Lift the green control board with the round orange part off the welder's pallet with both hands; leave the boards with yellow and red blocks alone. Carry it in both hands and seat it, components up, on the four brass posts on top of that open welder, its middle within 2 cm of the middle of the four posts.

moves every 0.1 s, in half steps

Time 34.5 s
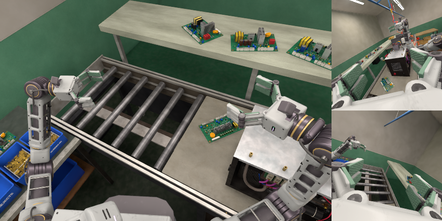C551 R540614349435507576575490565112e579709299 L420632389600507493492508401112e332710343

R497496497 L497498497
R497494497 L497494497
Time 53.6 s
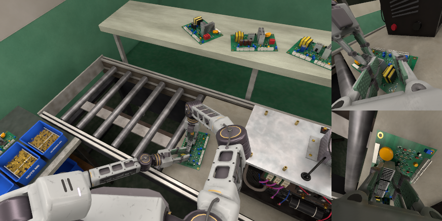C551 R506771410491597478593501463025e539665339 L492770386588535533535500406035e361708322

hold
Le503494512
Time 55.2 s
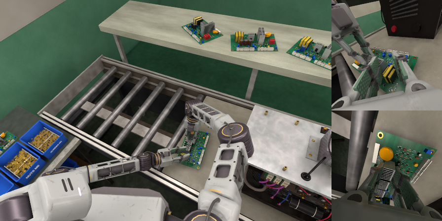C551 R506768410491597478593500463025e541662339 L492767386588535532535500406035e359704328

R503426497 L501434496500502500500
R504410499 L501418496500504500500
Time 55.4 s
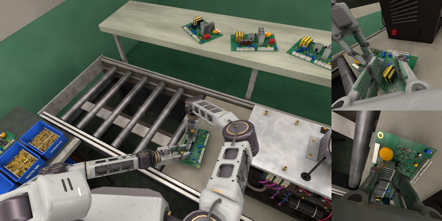C551 R506761410491597478593500462025e545657339 L492760386588536532534500406035e356700332

R504396499498504501500 L501406496e475446546
R505388497 L500396494
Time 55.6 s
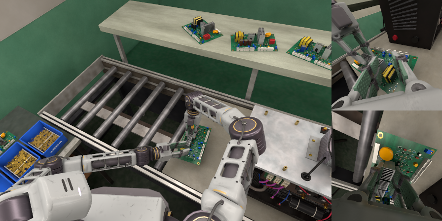C551 R507751410491597479592500461025e550652338 L493750386588536532534500406035e353694337

R505382497 L500390492500504500500
R506380498496504501500 L500388494
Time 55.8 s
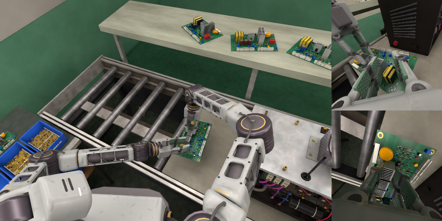C551 R507739409491597479592500461025e554646336 L493738386588536531533500406035e350686342

R506382498498504501500 L500392494501504498500
R506384498 L500396494501504498500
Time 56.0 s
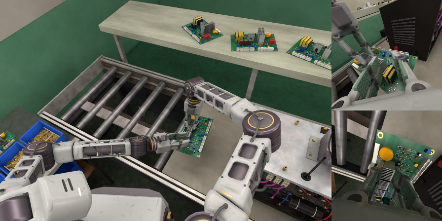C551 R508727409491597479592500460025e557641334 L493726386588536530532500405035e348678347

R506384498 L500394494499504498500
R507384496496504501500e505454497 L500394492499504498500e494420531
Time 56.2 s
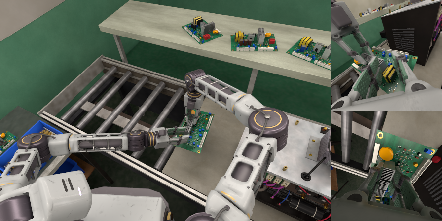C551 R508716409491597479591500459025e559636333 L494714386588536530532500405035e347668351

R513382494 L506394490499504498500e499420527
R519384493 L511396487501504498500e507420525
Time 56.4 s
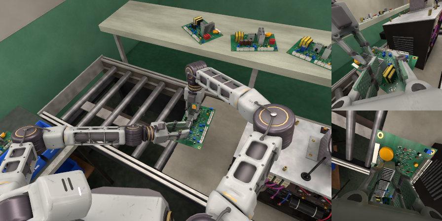C551 R510704408491597479591500458025e561630331 L495702385589536528530500405035e347659354

R529388486499502502500 L522402482500504500500e519424524
R544394480498504501500 L535406474500506500500e531426523
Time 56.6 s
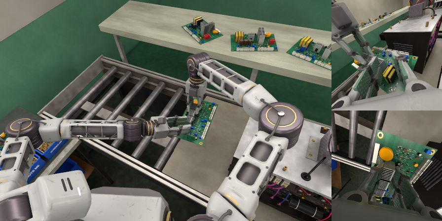C551 R512693407490597479590500457025e564626328 L497691384589536528529501404035e348651357

R559402474 L550416468
R570414467496502501500 L561426463499504498500
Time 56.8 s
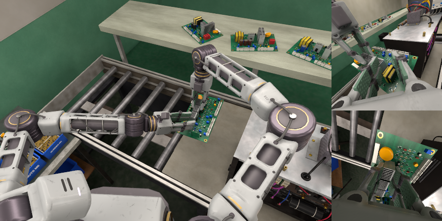C551 R518683404490597480590500456025e568623324 L503681381590536527528501404035e353644359

R581428462497502503500 L571440456
R588440458497502503500 L578452452500504500500
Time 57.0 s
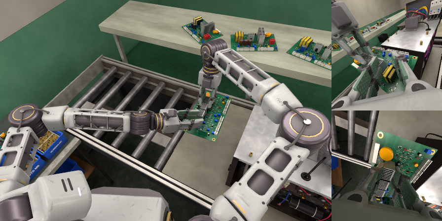C551 R527676400490597480589500455025e572621318 L511674377590535526527501404035e360639361

R594454455496504501500 L582466451498504499500
R595466454 L584478449498504499500
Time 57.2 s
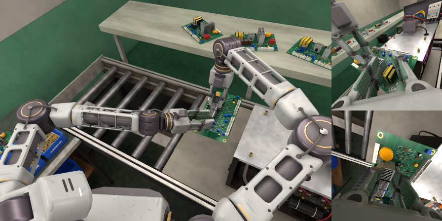C551 R537672395489597480589500454025e577621312 L521670373590535524526501403035e370637362

R595476454496502501500 L586488448498504499500e589510501
R597482452498502501500 L587494446e592510496
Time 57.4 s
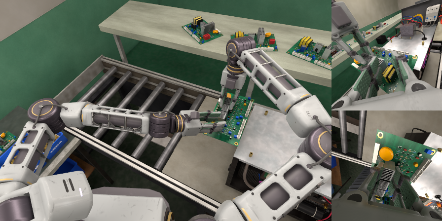C551 R547671390489597480588500453025e581622305 L531669368591535523524501403035e379638363

R599486451498502501500e525508452 L589498445498504501500e596510489
R599494451e521510453 L587504446e597514483
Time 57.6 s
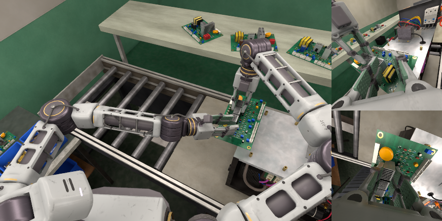C551 R558671385489597480587500452025e585624298 L542669363591535522523502403035e390639362

R597492452496502501500 L587502446498502499500
R595498452 L585508446498502499500
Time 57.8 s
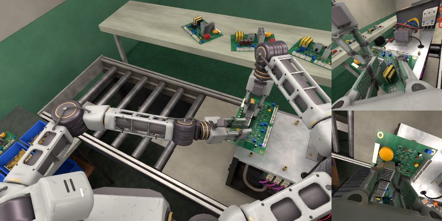C551 R568671380488597480587500451025e588625291 L552670358591535522522502403035e400640359

R586502457 L574512451498502501500
R573506464498502501500 L563514456498502501500
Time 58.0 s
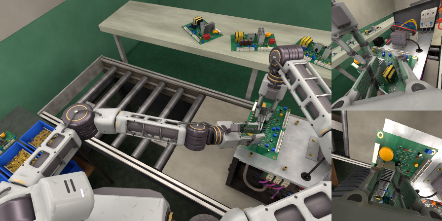C551 R578672375488597480587500450025e589627286 L562671354591535521522502402035e410641356

R557510473 L547518465498502499500
R540512481 L530520473
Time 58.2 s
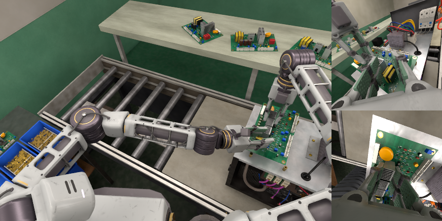C551 R585675372488597480586500449025e590628283 L568673351591535520521502402035e416642353

R524510489 L514518482
R511506495 L503514487
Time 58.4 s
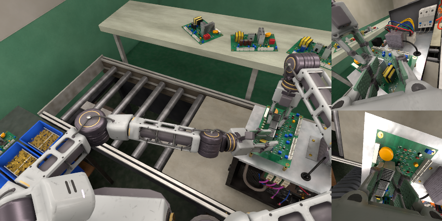C551 R587677371488597480586500449025e591629281 L571676349592535520520502402035e418644352

R503500497
L493502489496500501500
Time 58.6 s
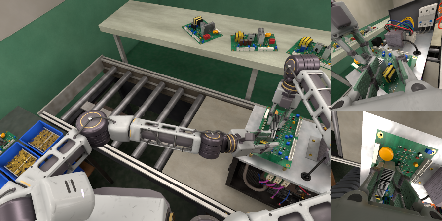C551 R588678371488597480586500449025e591630281 L571677349592535520521502402035e419645351

L494498491
hold
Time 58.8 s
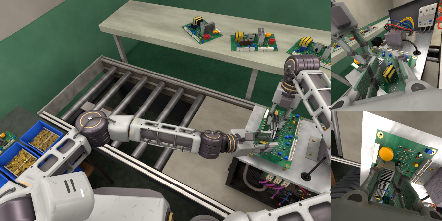C551 R587678370488597480586500449025e591630281 L571677349592535520520501402035e419645352

hold
R502494499497498503500 L494500493
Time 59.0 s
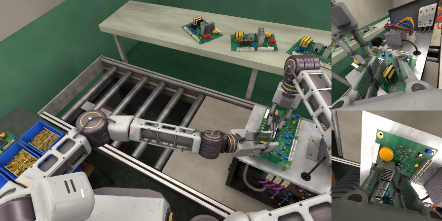C551 R588678370488597480586500449025e591630281 L571677349592535519520501402035e419645351

R500498500 L495502495495500503500
R500502500495498505500 L495506497495498505500
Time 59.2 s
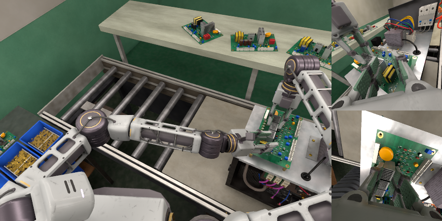C551 R588679371486597478586501449025e591630282 L571677349591536519520500402035e419644351

R500506500495498505500 L496510499493498506500
R500508500 L496512499
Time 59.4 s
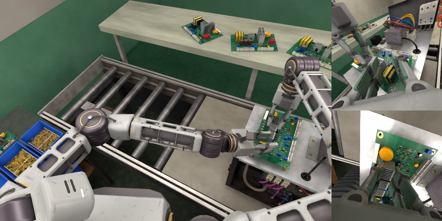C551 R588681371485596477586501449025e591630282 L571679350591538519520499402035e420643351

R498506499 L495512497
R498500499498498501500 L495510497
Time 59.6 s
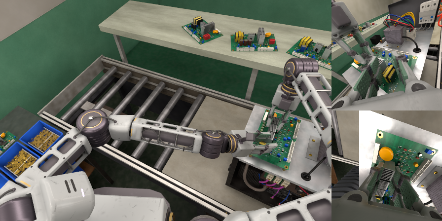C551 R588683371485596477586501449025e591630283 L571680350590538519521499402035e420644351

R499496498 L495504497
L495502497
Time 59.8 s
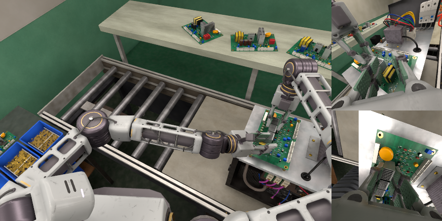C551 R588683371485596477586501449025e591630283 L571681350591538519521499402035e420644351

hold
R499492498499498502500
hold
R499492498499498502519 L495500497498500501514
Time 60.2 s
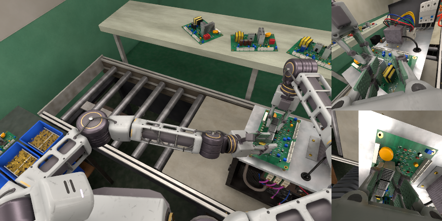C551 R588683371485596477586501449025e591630283 L571681350591538519521499402035e420644351

hold
hold
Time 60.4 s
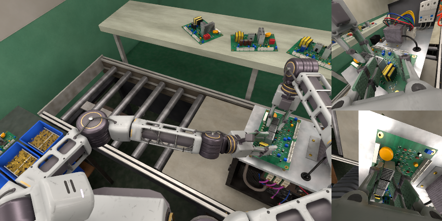C551 R588683371485596477586501449033e590630283 L571681350590538518520499402049e419645351

hold
hold
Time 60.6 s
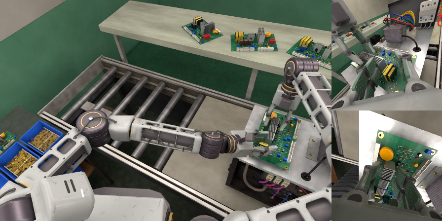C551 R588682371485596476586502450044e590630283 L571681350590539518521498402049e419644351

R497492497 L493494496
R497484497 L486490495
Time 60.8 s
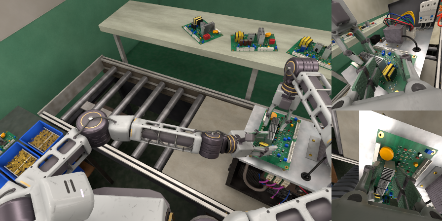C551 R588682371484596476586502450044e590630283 L570681349590539518521498402049e419644351

R498468499 L472482495e486496510
R498454499500500500504e494484510 L458474490500500500503e469494514
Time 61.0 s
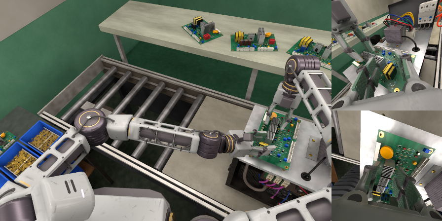C551 R588679371484596476586502450044e590630284 L568679349590538518521498402049e417644353

R494442502501500498500 L445466488e458488519
R493428504507500494514 L434454486500500500510
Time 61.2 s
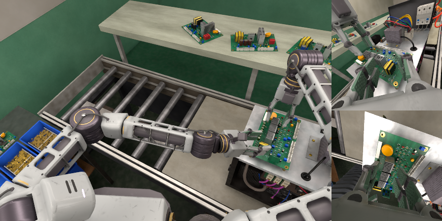C551 R588673372485596477586501450048e590627284 L562676348590539519521498402052e411643355

R488436503514500492500 L432454485
R486442504520500489513 L436454484500500500510
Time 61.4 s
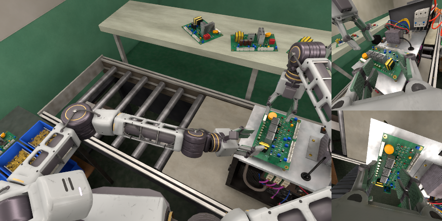C551 R587666372488598482587501450058e590625283 L555671347590539519521498402061e405640358

R485448504523500486500 L445454486
R483456505525500485509 L451456486500500500507
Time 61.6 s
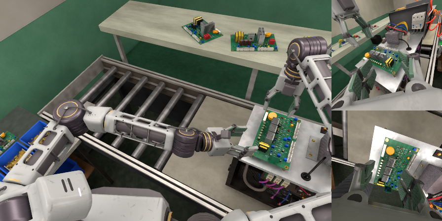C551 R585661373493599491587501450069e591626280 L548666345590538519521498402070e399637360

R485464504522500488500 L460462488
R487470506516500492500 L466470490
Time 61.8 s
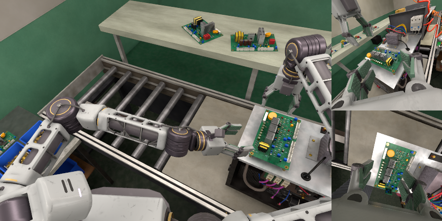C551 R584657374498600500587501450076e591626277 L544662344590538519521498402077e395634361

R490480503511500493500 L476478494
R492486502507500496500 L484486496
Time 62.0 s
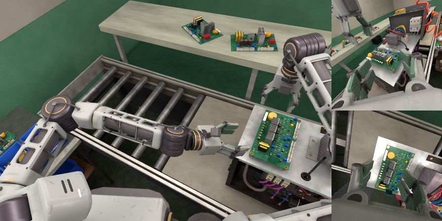C551 R583655374501600504587501450076e592626276 L541660343590538519521498402076e393633361

L491492498
R497494497502500499503 L497496497500500500503
